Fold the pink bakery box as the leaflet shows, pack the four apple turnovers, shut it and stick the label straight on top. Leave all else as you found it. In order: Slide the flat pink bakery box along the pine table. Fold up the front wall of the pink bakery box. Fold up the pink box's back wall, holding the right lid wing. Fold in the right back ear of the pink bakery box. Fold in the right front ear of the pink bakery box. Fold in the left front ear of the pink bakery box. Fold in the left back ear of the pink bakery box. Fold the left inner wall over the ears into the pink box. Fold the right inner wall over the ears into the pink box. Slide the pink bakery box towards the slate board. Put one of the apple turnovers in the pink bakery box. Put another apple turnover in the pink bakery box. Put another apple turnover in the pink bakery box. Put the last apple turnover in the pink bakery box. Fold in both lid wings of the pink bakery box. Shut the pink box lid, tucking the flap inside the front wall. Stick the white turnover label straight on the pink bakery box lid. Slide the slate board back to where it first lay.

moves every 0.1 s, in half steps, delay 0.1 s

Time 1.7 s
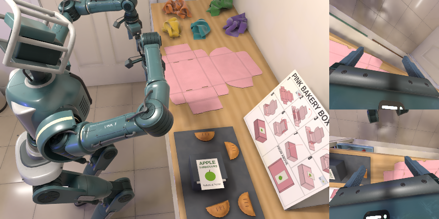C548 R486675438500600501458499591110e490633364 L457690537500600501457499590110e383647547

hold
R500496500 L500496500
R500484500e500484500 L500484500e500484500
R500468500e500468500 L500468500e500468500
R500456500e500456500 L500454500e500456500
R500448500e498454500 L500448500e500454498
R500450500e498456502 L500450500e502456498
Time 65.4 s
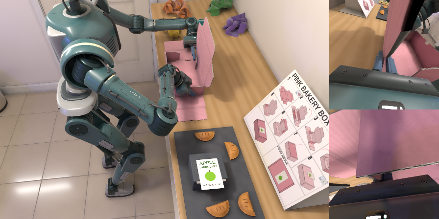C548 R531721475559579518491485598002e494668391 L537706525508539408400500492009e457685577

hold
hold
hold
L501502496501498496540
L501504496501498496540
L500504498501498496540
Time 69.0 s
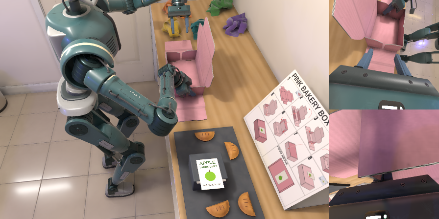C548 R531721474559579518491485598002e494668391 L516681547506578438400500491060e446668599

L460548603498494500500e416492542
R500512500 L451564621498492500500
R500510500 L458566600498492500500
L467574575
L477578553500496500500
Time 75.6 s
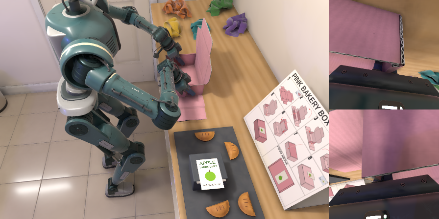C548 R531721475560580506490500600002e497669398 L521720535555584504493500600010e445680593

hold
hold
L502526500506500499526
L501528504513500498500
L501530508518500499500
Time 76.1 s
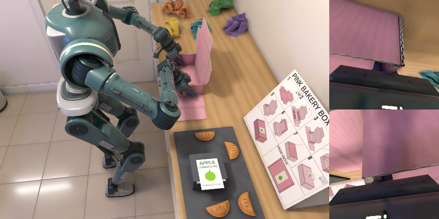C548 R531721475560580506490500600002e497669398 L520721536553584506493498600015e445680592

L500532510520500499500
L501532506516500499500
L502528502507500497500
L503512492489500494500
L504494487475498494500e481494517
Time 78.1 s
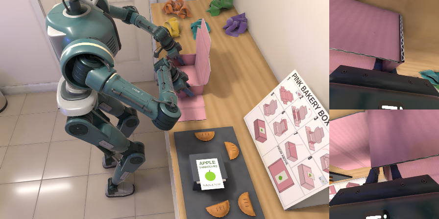C548 R528716474562579506491500600030e497669397 L521719535554584504493500600009e445679593

R496390485e516446489
R503396472
R507420457 L500502500500500500500
R508442453500502502500 L500502500496500499500
R501462462503506507500 L498504498488498498500
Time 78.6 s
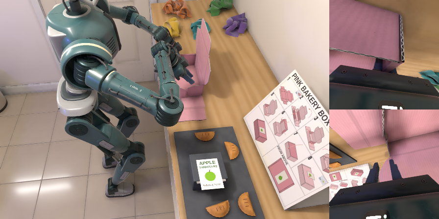C548 R527691468562579506491499600030e500657392 L521719535554584503493501600009e445679593

R496472477507512509500 L497504495482498499500
R492478486512518514500 L495504493478496498500
R492482488517526521500 L495506493478498498500
R492484488524534528500 L497506495484498497500
R493484493528540535500e495496491
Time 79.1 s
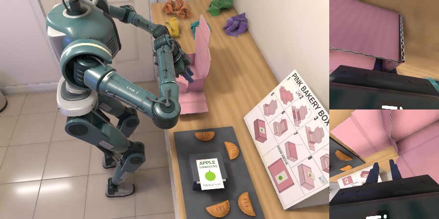C548 R526684462552585505508489599030e497653387 L520719534555583491491516598009e441679595

R493486493535548543500e492498488
R493488493539556547500e489504484 L498506498
R493492493542560552500
R495494495543562554500
R496496497545564554500
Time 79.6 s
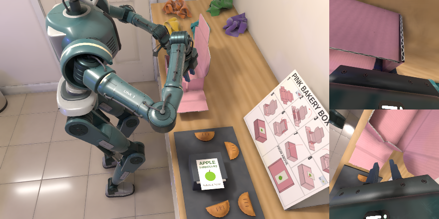C548 R524681461519596521560472575030e495654383 L520719534555583490491517598009e440679596

R496496497545564554500
R498498498545564554500
R498498498544560552500
R498500500533548542500
R500500500523534530500
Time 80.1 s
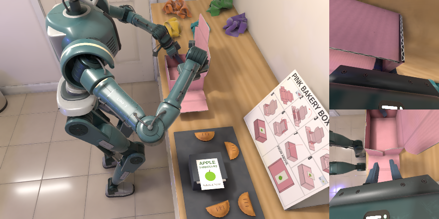C548 R523680460496584554598491520030e486660374 L519719534555583490491517598009e440679596

R500500502514518515500
R500500500505506505500
L502506500500500500500
hold
hold
R489526443502504500540
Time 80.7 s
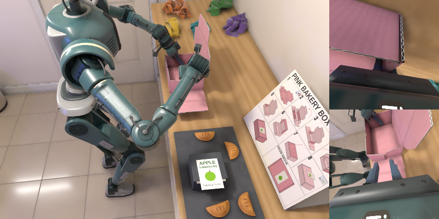C548 R523680460494579562600500509030e482662371 L519719534556583491491517598009e440679596

R479552389504510501500e396462409
R474568370504512501500
R476572392504508501500
R483578424502506500500
R490582450
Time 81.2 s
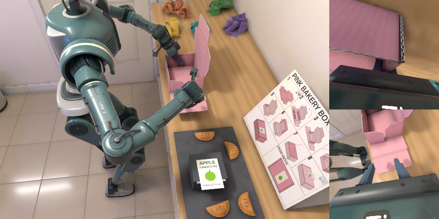C548 R518692437499577564600500502060e461652354 L520719534556583491491517598009e440679596

R496596477500502500500
R498602498
R497580516
R497544528
R498508536498498498500 L502506500502500500500
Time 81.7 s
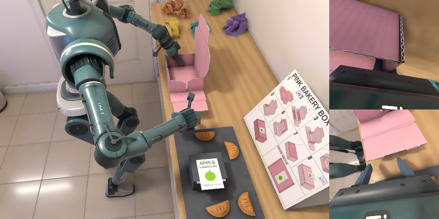C548 R516715432500576565600500500070e458655354 L520719534556583491491517598009e440679596

R498484536497494493500 L502506498504500501500
R500468522496482485500 L502506498512500502500
R504460513496470475500 L501506494516500501500
R507464509496460467500 L501506494516500501500
R510470512496454463500 L501506496514500502500
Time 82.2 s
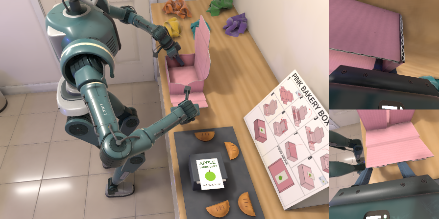C548 R516711438500578563599490513070e461658355 L520719533555583497491510599009e442680594

R512472522499448461500 L500506498514500502500
R515472529501444458500 L500506498512500502500
R514472535503446458500
R516472537505448458500
R519476542507450459500
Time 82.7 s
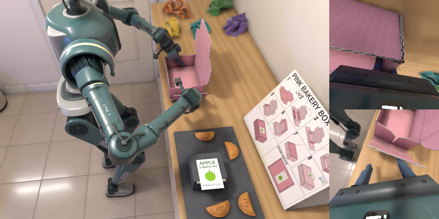C548 R519704444500579561573458554070e465661359 L520719532555584504491501600009e446681591

R522480546509452459500
R522484548511452459500e532518528
R522488548511454459500e529520529
R523494555513454458500
R521498565515456458500
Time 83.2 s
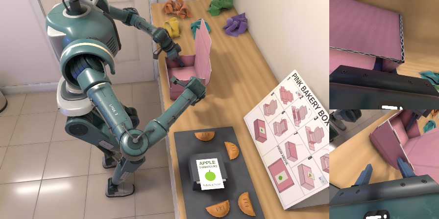C548 R525699456500574567524435572070e473667366 L520719532555584504491501600009e446681591

R513506575514466468500
R505514580507478481500
R497526566492490499500
R494532550474498512500
R495530532452502508500
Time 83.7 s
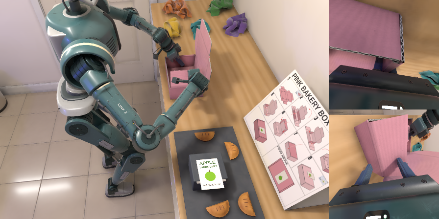C548 R527702474497570571490429570070e481675378 L520719532555584504491501600009e446681591

R497526518437500499500
R499520508432500492500
R502518502432502492500
R503522496434502493500
R501526492439502491500
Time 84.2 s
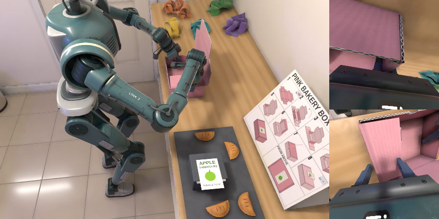C548 R526707479497596529491471595070e497669397 L520719533555584505491500600009e446681591

R500530490461502481500
R498532489485500469500
R496528489502500464500
R495522493505500468500e487508467
R496512497505500481500
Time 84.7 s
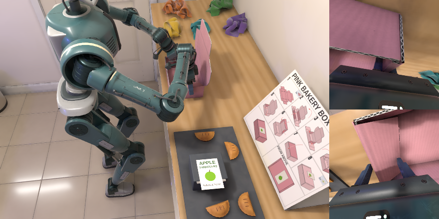C548 R526714477518598501491501600070e500668404 L520719533555584505491500600009e446681591

hold
hold
hold
R502510490499500480460
R503516482503500458460
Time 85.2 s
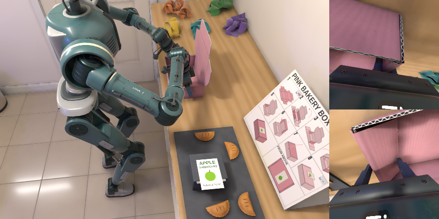C548 R526715477526596503491499600070e499668402 L520719532555584505491500600009e446681591

R501516480504500456460
R501510484504500466460
R501506492501500480460
R501502496499500492462
hold
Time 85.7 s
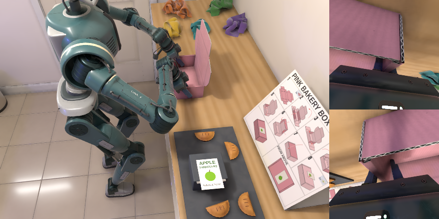C548 R526718474554584506491499600030e495672396 L520719532555583504491501600009e446681591

hold
hold
R500508500
R499510504
R499514504
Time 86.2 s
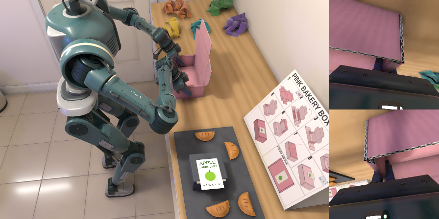C548 R526718472554584504492500600009e495672396 L520719533555583505491500600009e446681591

hold
hold
R499516504502498500509
R499520504
R499524506502498500509
R499524506
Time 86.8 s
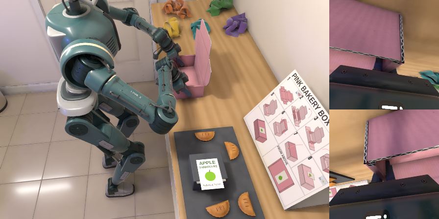C548 R526719472555583504492500600010e495672396 L520719533555583505491500600009e446681591

R499524504
R499524504
R499524504
hold
hold
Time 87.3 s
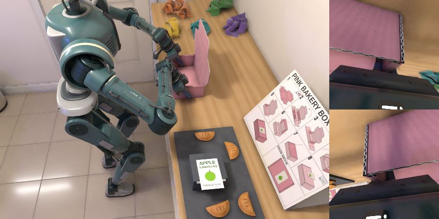C548 R526721472554584504492500600010e494673396 L520719533555583505491500600009e446681591

R500522502494498499526
R500524498488498498500
R503530494482498497500
R504532490479500494500
R503532492e505506521
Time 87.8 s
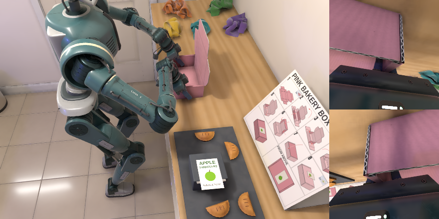C548 R526721472553585500490507599033e495673398 L520719533555583505491500600009e446681591

R502528498
R503508507511502496500
R502488513525502496500
R504484511519502495500
hold
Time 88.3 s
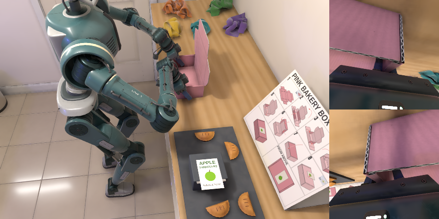C548 R526721472552585502490503599036e495673397 L520719533555583505491500600009e446681591

hold
R500500502500500498500
R496494499502500500504
R476460496
R459422491499500504500e513472496
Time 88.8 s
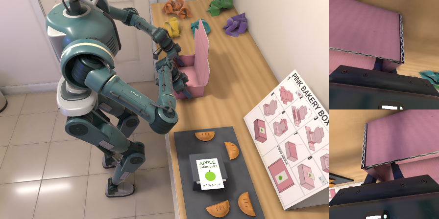C548 R526719473554584505491500600039e495672396 L520719533555583505491500600009e446681591

R460398485498500514500e519458497
R473396479495500528500e521448495 L500506498
R483416469497500532500e513452486 L506506489
R489440460497498528500e503450470 L515504474
R495458444496498526500e493446448 L528504454
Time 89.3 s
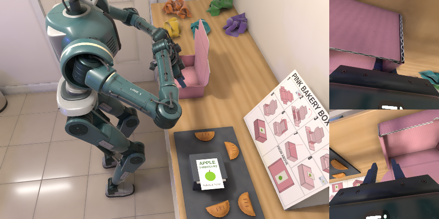C548 R517696469541591504491500600040e498662394 L520719532555583505491500600009e446681590

R504464430496498524500e480452440 L541504436
R513468415496498522500e465464429 L552502420
R519472402496496522500 L556500410
R526476387497496520500 L557500406
R532482374497496518500 L556500410e560494413
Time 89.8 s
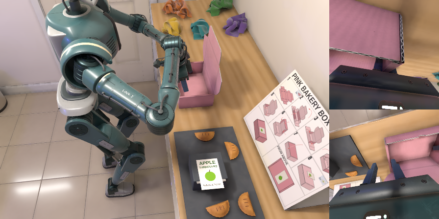C548 R519686449521598502488500599040e492651378 L531719515554584505491500600009e460684575

R538486362497496516500 L550498421
R542490359498494514500 L541498436
R547492358498494512500 L530498454500500498500
R543496367498494510500 L519498471
R527500413 L508502487
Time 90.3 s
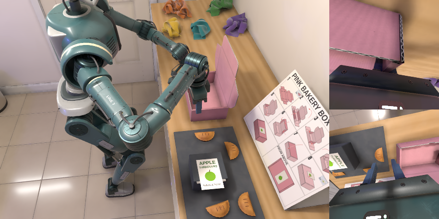C548 R528683414507600502484499599040e475646360 L543719497554584505491500600009e471682556

R509502469 L503508496
hold
hold
hold
hold
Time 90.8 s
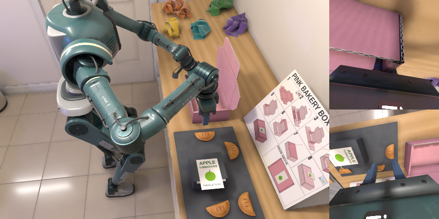C548 R532682403505600501482500598040e471644358 L544719495555584505491500600009e472682554

R500500500500500500532 L500506502500500502540
L500506502500500502540
L500502502500500500535
hold
hold
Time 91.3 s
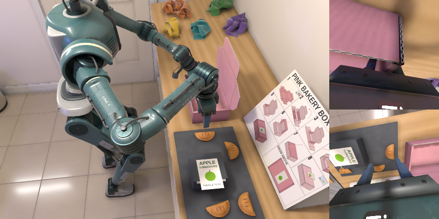C548 R532682403505600501482500598066e471644358 L544720495554584505491500600038e472682554

hold
L498496500
L484470497
L470438495500500502500
L467406500500500512500e521464506
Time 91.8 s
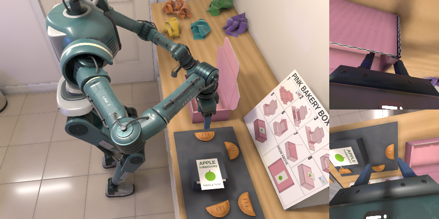C548 R532682403505600501482500598072e471644358 L541716495554584505491500600050e472682555

L472390509498500524500e532450501
L476404522498502524500e525454510
L477428537499504518500
L476446555500508512500
L474456569498512510500e488474567
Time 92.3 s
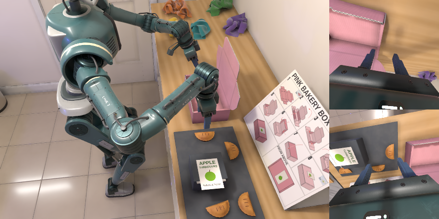C548 R532682403505600501482500598072e471644358 L534693500540592503493500600050e477673558

L471462584499516508500e482452594
L469466598501520508500e467448608
L467472612501524506500e447464607
L464476626499528504500
L464484638500532502500
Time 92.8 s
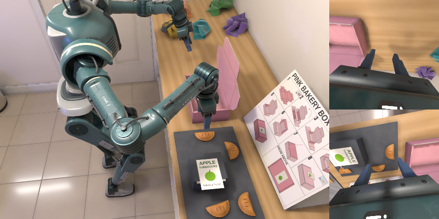C548 R532682403505600501482499598072e471644358 L526684525534594496511500599050e469663581

L465488642500532502500
L473494619500526500500
L482498582500520500500
L493500541
L499500516
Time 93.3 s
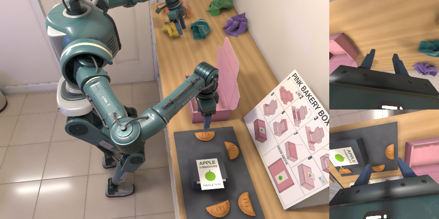C548 R532682403505600501482500598072e471644358 L519682554532594488534500594050e447660602

hold
hold
hold
B500496498
B500489495
B499480491
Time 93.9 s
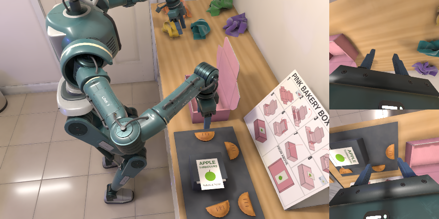C548 R531682402505600501483500598072e471644358 L520682554532594488534500594050e446659602

B499474488
B499470485
B500468484
B499467484
B499469486
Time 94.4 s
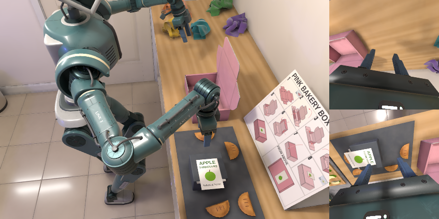C548 R530682382505600501488500599072e468644342 L525682534531594487538500592050e453659587

R500500500 L498500500 B499473488
B500480490
B500487493
hold
hold
